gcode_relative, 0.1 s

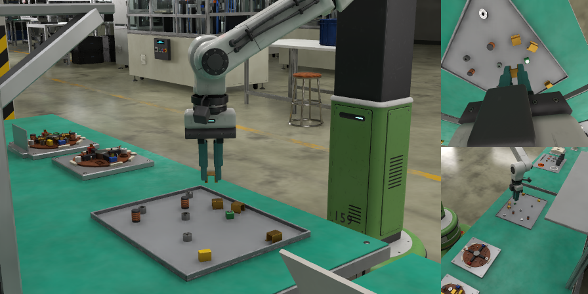R 637 176 92, 0 0 -100, -81 59 0, 16. Base. Camera 1264 1003 411, -60 -76 -25, -78 62 -1

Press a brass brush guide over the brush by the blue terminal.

G91 G1 X-0.5 Y-23.5 Z-0.2 A0.0 B0.1 C1.4 S0.0
